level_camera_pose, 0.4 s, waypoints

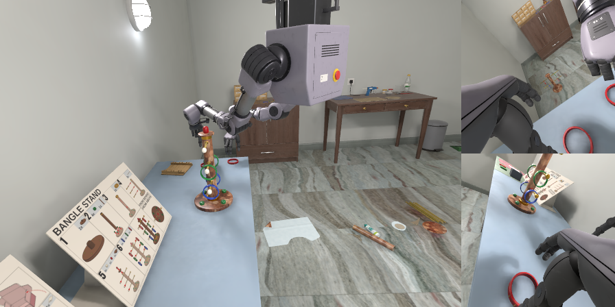R -20 545 1447, -1 99 -16, -59 -13 -80, 84, tips 15 -3 125, 25 97 126, 5 96 126, -11 40 66, -27 38 59. L -208 469 1434, 1 100 0, -3 0 -100, 84, tips 15 2 124, 25 -96 125, 5 -97 125, -11 -40 66, -27 -38 59. Base. Camera 1380, -3 36 93, 100 7 0
R495636612499599484441487420084t500500500i500500500m500500500r500500500l500500500 L448617609501600500497500400084t500500500i500500500m500500500r500500500l500500500 B500500500

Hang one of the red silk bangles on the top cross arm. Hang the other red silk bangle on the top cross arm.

R492641611500600500447500415084i500499500m500499500 L452641604501600500497500400084l500500499
